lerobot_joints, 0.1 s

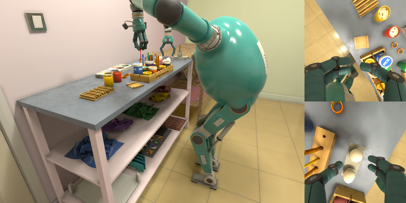R joints 93 73 -51 114 -84 101 39, 460 -228 930, -1 -1 -100, -91 -40 1, 61, tips 0 -40 145, 12 38 147, -12 38 147. L joints 148 109 -100 120 -65 101 8, 372 362 1044, 0 0 -100, 83 -56 0, 18, tips 0 18 130, 12 -17 130, -12 -17 131. Torso joints 398. Base. Camera -116 1144 1167, 43 -80 -41, -89 -46 -3
{"right_j1.pos": 93.3, "right_j2.pos": 73.5, "right_j3.pos": -51.1, "right_j4.pos": 114.2, "right_j5.pos": -84.1, "right_j6.pos": 101.2, "right_j7.pos": 39.2, "right_grip.pos": 48, "right_thumb_x.pos": 0.0, "right_thumb_y.pos": -39.6, "right_thumb_z.pos": 145.4, "right_index_x.pos": 11.5, "right_index_y.pos": 38.3, "right_index_z.pos": 146.9, "right_middle_x.pos": -11.5, "right_middle_y.pos": 38.4, "right_middle_z.pos": 146.6, "left_j1.pos": 148.4, "left_j2.pos": 108.6, "left_j3.pos": -99.8, "left_j4.pos": 120.4, "left_j5.pos": -65.2, "left_j6.pos": 101.4, "left_j7.pos": 7.9, "left_grip.pos": 14, "left_thumb_x.pos": 0.0, "left_thumb_y.pos": 18.4, "left_thumb_z.pos": 129.6, "left_index_x.pos": 11.5, "left_index_y.pos": -17.0, "left_index_z.pos": 130.3, "left_middle_x.pos": -11.5, "left_middle_y.pos": -16.8, "left_middle_z.pos": 130.8, "t1.pos": 398.0, "forward.pos": 0.0, "left.pos": 0.0, "turn_left.pos": 0.0}

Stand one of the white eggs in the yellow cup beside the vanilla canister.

{"right_j1.pos": 92.8, "right_j2.pos": 73.6, "right_j3.pos": -51.2, "right_j4.pos": 114.4, "right_j5.pos": -84.5, "right_j6.pos": 100.8, "right_j7.pos": 39.1, "right_grip.pos": 47, "right_thumb_x.pos": 0.0, "right_thumb_y.pos": -37.2, "right_thumb_z.pos": 145.4, "right_index_x.pos": 11.5, "right_index_y.pos": 35.9, "right_index_z.pos": 146.9, "right_middle_x.pos": -11.5, "right_middle_y.pos": 36.1, "right_middle_z.pos": 146.7, "left_j1.pos": 148.4, "left_j2.pos": 108.6, "left_j3.pos": -99.7, "left_j4.pos": 120.5, "left_j5.pos": -65.3, "left_j6.pos": 101.4, "left_j7.pos": 8.1, "left_grip.pos": 15, "left_thumb_x.pos": 0.0, "left_thumb_y.pos": 18.7, "left_thumb_z.pos": 129.5, "left_index_x.pos": 11.5, "left_index_y.pos": -17.1, "left_index_z.pos": 130.2, "left_middle_x.pos": -11.5, "left_middle_y.pos": -16.9, "left_middle_z.pos": 130.7, "t1.pos": 398.0, "forward.pos": 0.0, "left.pos": 0.0, "turn_left.pos": 0.0}
